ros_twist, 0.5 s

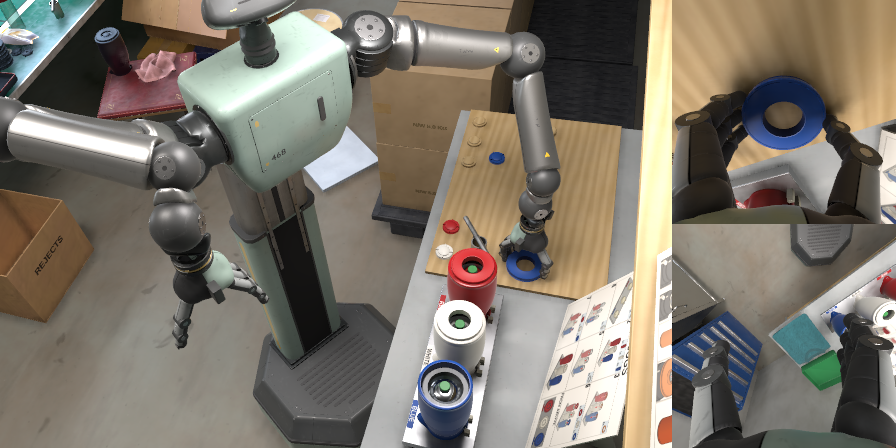R 383 -350 1368, -1 0 -100, 0 100 0, 126, tips 0 -75 145, 23 74 147, 0 74 147, -23 74 147. L 416 425 814, 0 0 -100, 100 8 0, 91, tips 0 55 146, 23 -50 147, 0 -54 147, -23 -50 147. Base. Camera 1053 -482 2300, -56 32 -76, 62 78 -12

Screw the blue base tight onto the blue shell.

right_twist: {linear: {x: 0.000, y: 0.000, z: 0.000}, angular: {x: 0.00, y: 0.00, z: 0.00}}
right_gripper: {position: 0.126}
right_thumb: {thumb_x: 0.000, thumb_y: 0.000, thumb_z: 0.000}
right_index: {index_x: 0.000, index_y: 0.000, index_z: 0.000}
right_middle: {middle_x: 0.000, middle_y: 0.000, middle_z: 0.000}
right_ring: {ring_x: 0.000, ring_y: 0.000, ring_z: 0.000}
left_twist: {linear: {x: 0.004, y: -0.005, z: 0.096}, angular: {x: 0.00, y: 0.00, z: 0.07}}
left_gripper: {position: 0.076}
left_thumb: {thumb_x: 0.000, thumb_y: -0.009, thumb_z: -0.004}
left_index: {index_x: 0.000, index_y: 0.013, index_z: -0.002}
left_middle: {middle_x: 0.000, middle_y: 0.012, middle_z: -0.003}
left_ring: {ring_x: 0.000, ring_y: 0.014, ring_z: -0.002}
cmd_vel: {linear: {x: 0.000, y: 0.000}, angular: {z: 0.000}}
